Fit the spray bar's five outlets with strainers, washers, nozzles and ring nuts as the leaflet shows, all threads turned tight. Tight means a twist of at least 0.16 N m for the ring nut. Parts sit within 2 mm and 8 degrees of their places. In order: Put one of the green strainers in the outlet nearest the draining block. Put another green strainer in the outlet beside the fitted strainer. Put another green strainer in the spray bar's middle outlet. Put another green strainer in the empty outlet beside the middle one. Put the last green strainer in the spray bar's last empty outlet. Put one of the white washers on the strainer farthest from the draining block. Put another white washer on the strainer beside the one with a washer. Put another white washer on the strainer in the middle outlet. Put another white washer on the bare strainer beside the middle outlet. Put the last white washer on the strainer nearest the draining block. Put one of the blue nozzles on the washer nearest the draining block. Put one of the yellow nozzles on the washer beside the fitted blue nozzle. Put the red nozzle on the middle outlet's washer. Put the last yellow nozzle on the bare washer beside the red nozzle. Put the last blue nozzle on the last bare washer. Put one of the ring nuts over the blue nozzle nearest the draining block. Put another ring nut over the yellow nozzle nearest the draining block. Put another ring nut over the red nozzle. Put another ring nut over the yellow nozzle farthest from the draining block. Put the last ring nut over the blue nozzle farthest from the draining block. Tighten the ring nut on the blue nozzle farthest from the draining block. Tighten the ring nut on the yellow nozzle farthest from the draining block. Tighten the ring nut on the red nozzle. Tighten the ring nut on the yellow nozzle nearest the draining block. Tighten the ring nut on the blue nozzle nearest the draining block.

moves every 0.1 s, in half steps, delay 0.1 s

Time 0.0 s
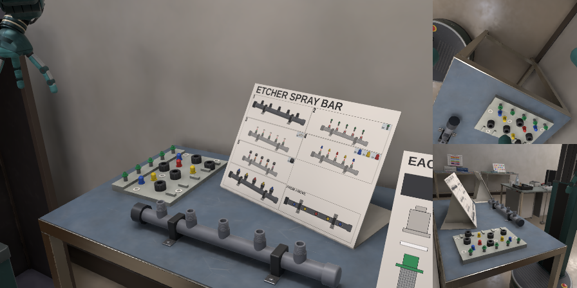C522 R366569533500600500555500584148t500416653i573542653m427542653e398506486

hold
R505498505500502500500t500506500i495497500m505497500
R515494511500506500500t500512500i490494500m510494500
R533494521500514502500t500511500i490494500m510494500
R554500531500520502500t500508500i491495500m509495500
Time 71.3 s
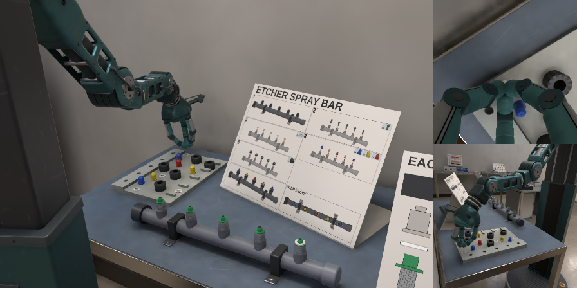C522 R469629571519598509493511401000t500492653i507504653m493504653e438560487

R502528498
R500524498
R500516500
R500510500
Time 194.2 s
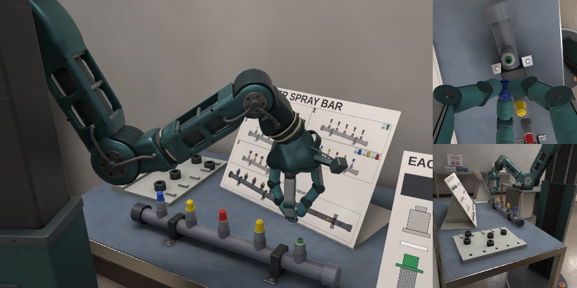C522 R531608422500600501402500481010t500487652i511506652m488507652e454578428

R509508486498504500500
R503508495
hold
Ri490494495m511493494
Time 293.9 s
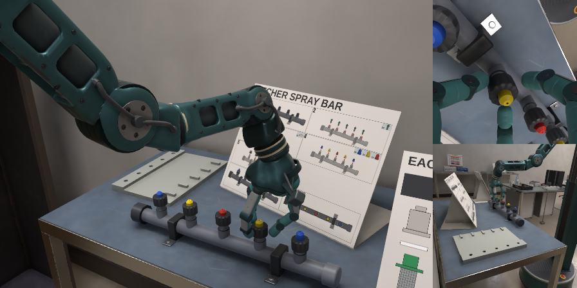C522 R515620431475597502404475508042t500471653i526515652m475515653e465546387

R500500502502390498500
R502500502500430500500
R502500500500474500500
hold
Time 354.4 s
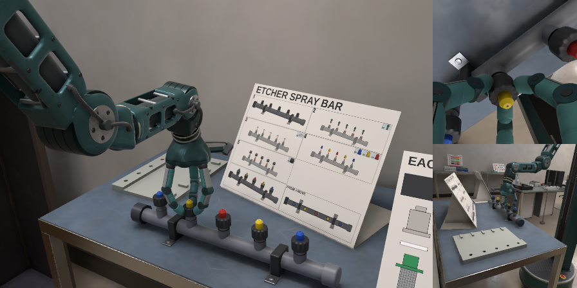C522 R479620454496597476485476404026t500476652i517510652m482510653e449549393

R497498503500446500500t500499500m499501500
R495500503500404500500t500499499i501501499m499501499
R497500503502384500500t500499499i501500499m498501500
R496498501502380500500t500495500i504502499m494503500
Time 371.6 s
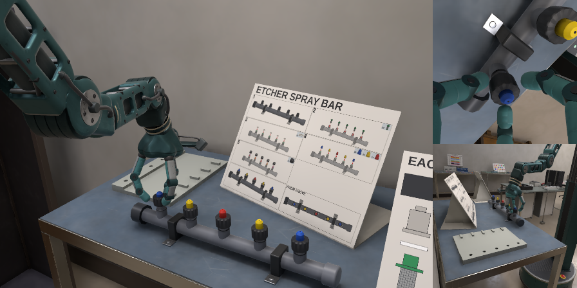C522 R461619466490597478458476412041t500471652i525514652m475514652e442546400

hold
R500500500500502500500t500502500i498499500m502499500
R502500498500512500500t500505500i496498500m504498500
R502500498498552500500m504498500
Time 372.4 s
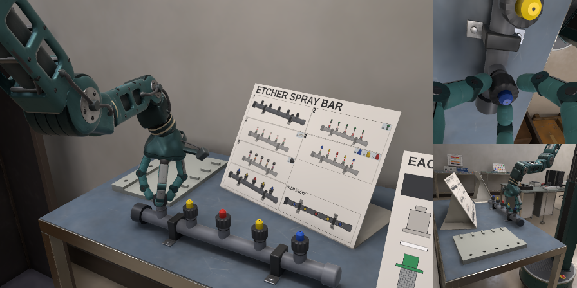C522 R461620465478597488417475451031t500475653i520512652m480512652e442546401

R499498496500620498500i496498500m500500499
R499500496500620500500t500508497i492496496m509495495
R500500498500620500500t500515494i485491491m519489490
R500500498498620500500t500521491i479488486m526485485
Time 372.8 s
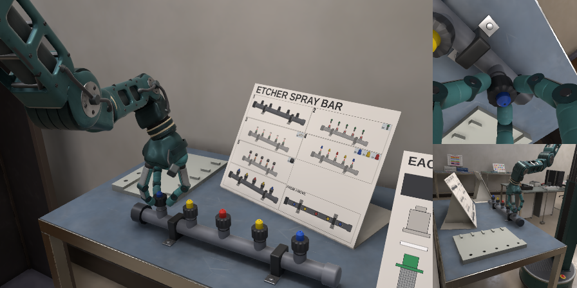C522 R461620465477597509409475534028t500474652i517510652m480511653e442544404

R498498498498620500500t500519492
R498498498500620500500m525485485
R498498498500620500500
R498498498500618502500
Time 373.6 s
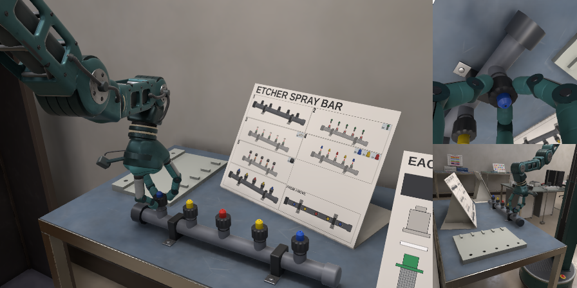C522 R461620466514597520552476582026t500477652i516509651m481511653e445540408

R498498498502620502500
R498498498502620502500
R496498499502620502500
R496498501502620500500i479489487
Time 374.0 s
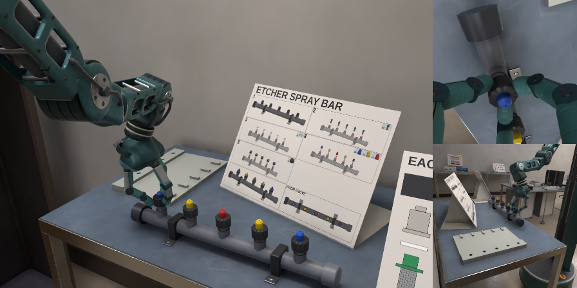C522 R462620466525597502596475511026t500477652i516509651m481511652e445542406

R496498501502622500500i478489487
R498498500502620500500i478489487
R498498500502620500500i478489487
R498500500502622498500i478489487
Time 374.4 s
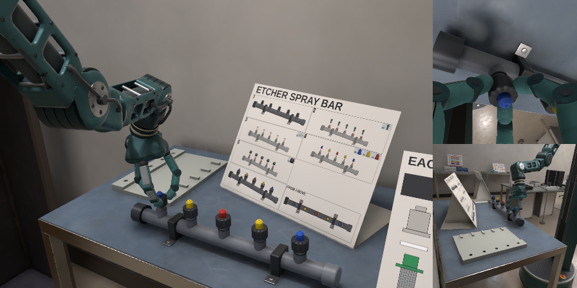C522 R462620466517597482569475432026t500476652i516509651m482511652e445544403

R498498500503612497500i478489487
R497498503503570497500i478489487
Ri478489487
Ri478489487
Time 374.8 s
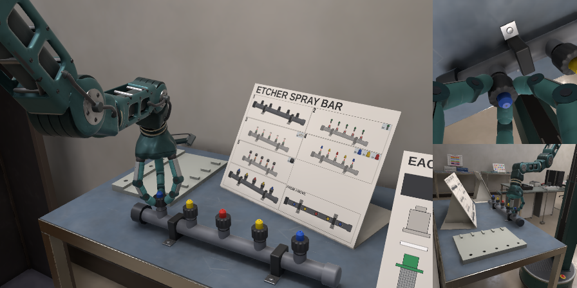C522 R462620465501597475508475403026t500476652i516509651m482511652e444546401

Ri478490487
Rt500514494i483492491m519489490
Rt500505498i494497497m507496497
R495498503500488500500t500499500i501500500m499500500
R494498501500448500500t500499500
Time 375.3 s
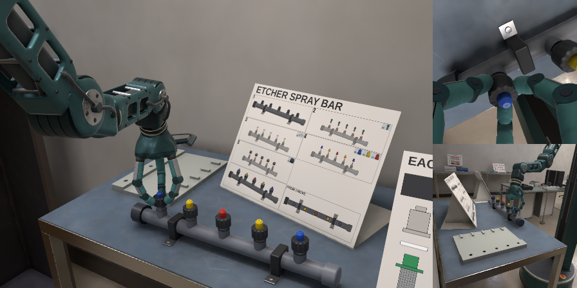C522 R462620465501597476503476403027t500476652i517510652m481511653e443546401

R494498501500404500500t500498500i501500500m498501500
R494500501502384502500t500498500i500500499m497501500
R496500501500380502500t500497500i502501499m496502500
R498498500500382502500t500498500
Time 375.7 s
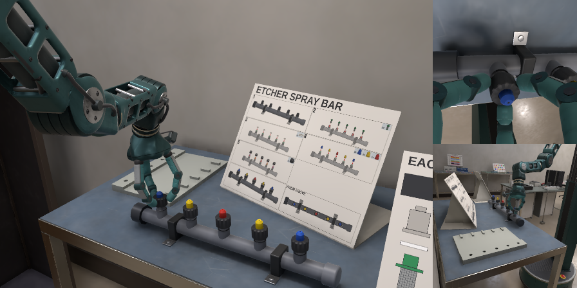C522 R461620465515597480557475422033t500473652i521512653m480512653e444545401

R498498500500382502500t500501500i500500499
R500500498500380500500
R502500498500380500500
R499500496498380500500i501501500m498501500
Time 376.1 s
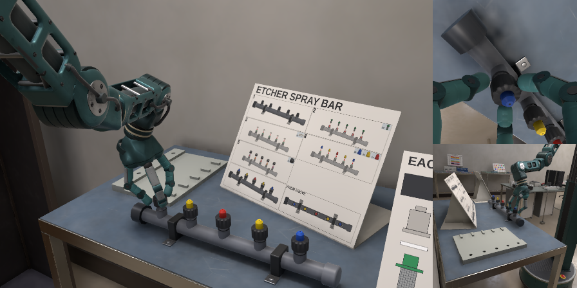C522 R461620465525597499597475494036t500473652i521512651m477513653e445543404

R501500496498382500500t500499500i503502501
R502498498500382500500
R502500498500380502500t500498500
R502500498498380500500
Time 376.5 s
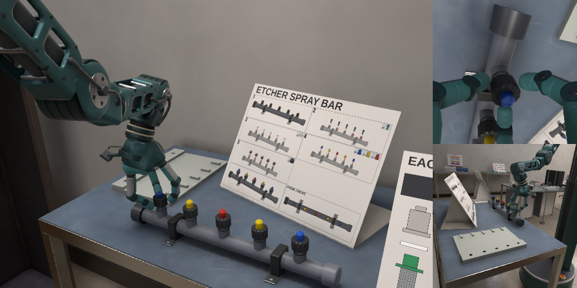C522 R461620465517597519565475572039t500472652i524514652m475514653e445541406

R502500500498382500500
R502500502500382500500
R502500502500380500500
R502500500500380498500
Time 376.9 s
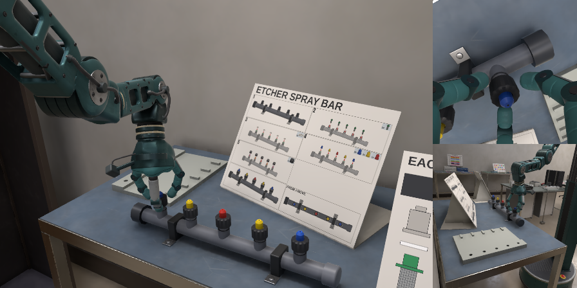C522 R462620465496597524486475596040t500471652i524514652m475514653e444541407

R500498502500380498500
R500500502500380500500
R503500503500380500500
R502500502500382500500
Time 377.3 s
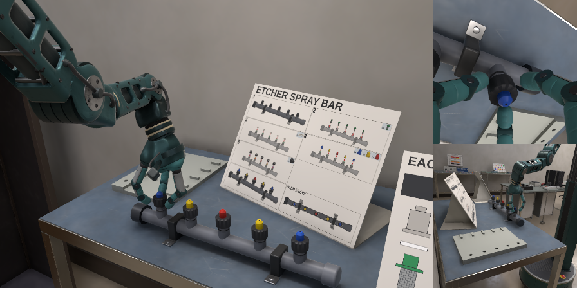C522 R461620465478597512416475549040t500471652i524514652m475514653e443542405

R500500502500382500500
R498500502502380500500
R498500502502380500500
R498500502500382500500
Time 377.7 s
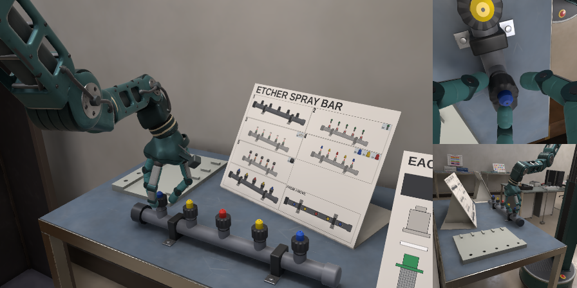C522 R461620466477597491410475465040t500471652i524514652m475514653e442545403

R500500502500390500500
R500500502502430500500
R502500500502474500500
hold
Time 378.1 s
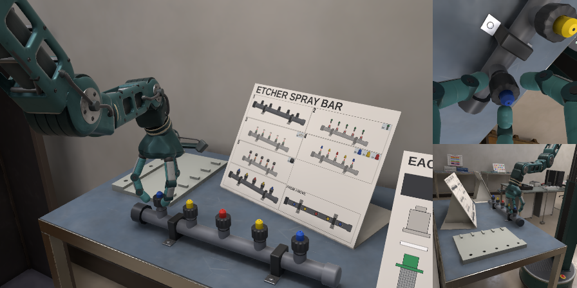C522 R461620466489597478456476413040t500471652i524514652m475514653e442546401

R500500498
hold
hold
Rt500504500i496498500m505497500
R500500500500512500500
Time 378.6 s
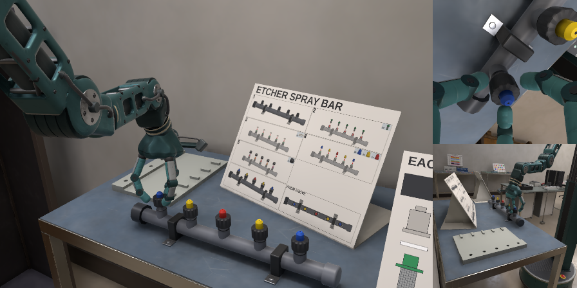C522 R461620466490597478458476413040t500471652i524514652m475514653e442546401

R502500498500552500500t500504500i496498500m505497500
R501500496500594500500t500504500i496498500m505497500
R501502496500616500500t500499500i496498500m505497500
R501502496500620500500t500499500i496498500m505497500
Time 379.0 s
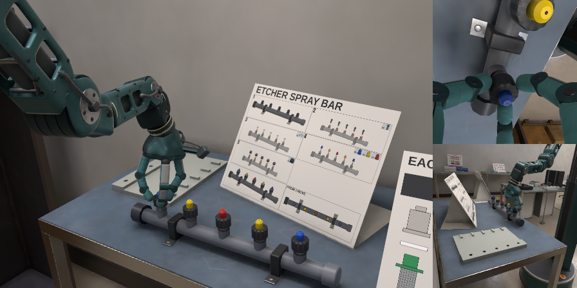C522 R461620465481597486422476442030t500475653i519511652m481511653e442546401

R501500496500620500500t500504499i496498499m505497498
R501500496500620498500t500513496i488493494m514492493
R502500498498620498500t500520492i481489488m522487486
R499500496498618500500t500522490i478487486m526485483
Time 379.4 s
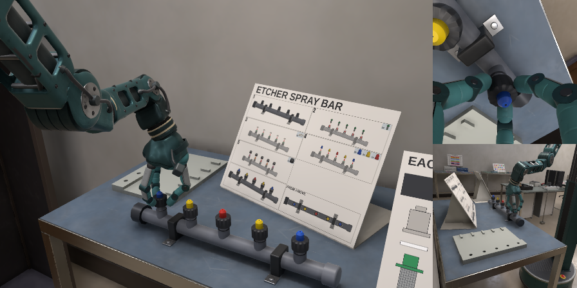C522 R461620465476597504404476514028t500475653i517510652m482511654e442544403

R499500496500620500500t500521490i479488487m525485483
R497498497500620500500m525485483
R497498497500620502500t500520491m525485484
R497498497500620502500m525484484
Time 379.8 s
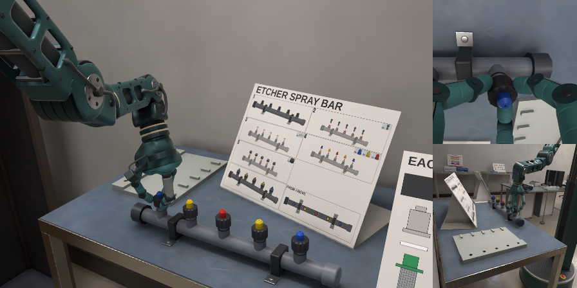C522 R461620466491597523459476588026t500476652i516509652m482510653e443542406

R497498497500620502500m525484484
R495498497500620502500m525484484
R495498497501618504500m525484484
R496498499501620504500m525484484
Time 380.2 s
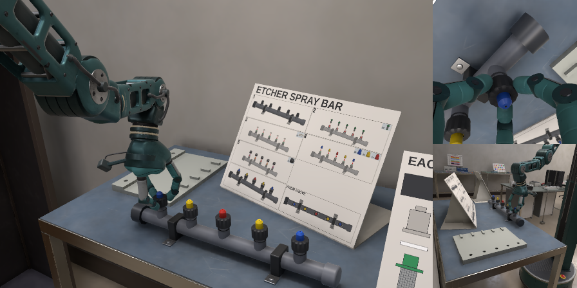C522 R461620466512597522543475587026t500476652i516509652m482510653e444540408

R496498499502620502500m525484483
R494498499502620502500m525484483
R494498501502622502500m525483483
R494498501502622502500m525483483
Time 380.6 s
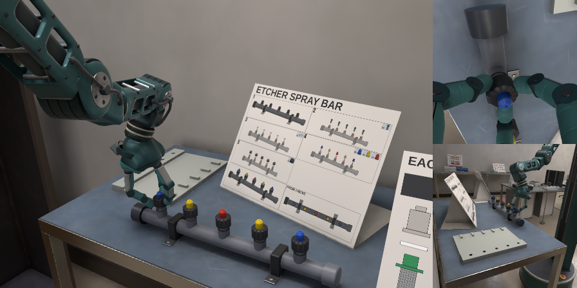C522 R462620466524597504594475522026t500476652i517510652m482510653e445541406

R496498501504620499500m524483483
R496498501504620499500m524483483
R497498503502620500500m524483483
R497498503502620500500m524483484
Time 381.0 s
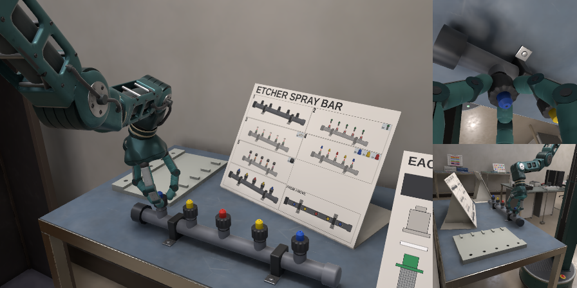C522 R462620465519597484576475440026t500476652i517510652m483510653e445544403

R498498502503620497500i480488488m524483484
R498498502503612497500m524483484
R497498505502570500500m524483484
R497498505502526500500i480488488m523483484
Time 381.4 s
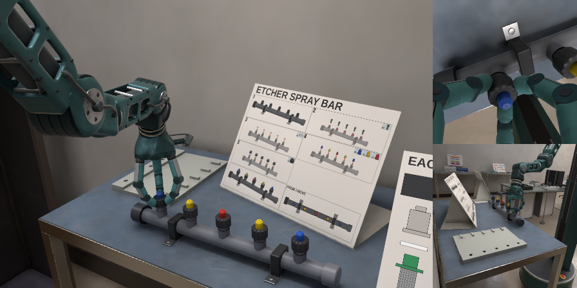C522 R462621465501597475508475403026t500475652i517510652m483510653e444546401

Rm523483484
Rm523483484
Rt500515493i485491491m518486488
Rt500505498i495497498m506495497
R495498505500488500500t500499500i501500500m499500500
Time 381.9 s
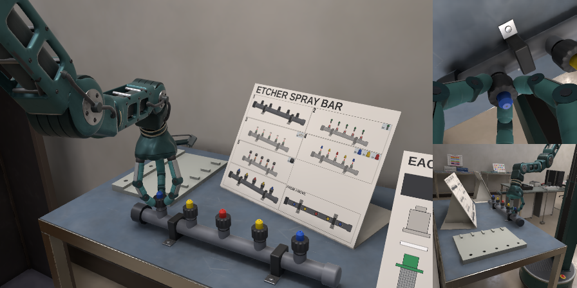C522 R462621465500597475503475403026t500475652i517510652m483510653e443546401

R495498503500446500500t500499500m499501500
R495498503502404500500t500499500i501500500m498501500
R497498503502384500500t500498500i501500499m498501500
R497498503500380502500t500495500i504503499m494503500
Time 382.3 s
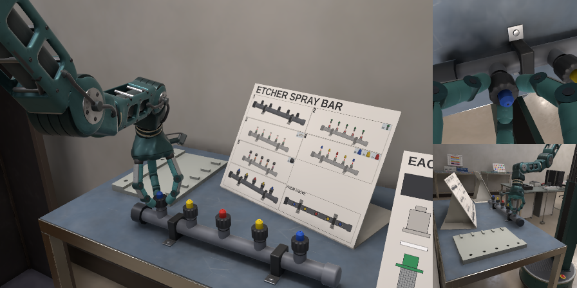C522 R461620465510597477538475411031t500473652i520511653m481511653e444546401

R496500501500380502500t500497500i505503499m494503500
R498500498500380502500t500499500i505503500
R499500496500380502500t500502500i502501501
R502498498500382500500
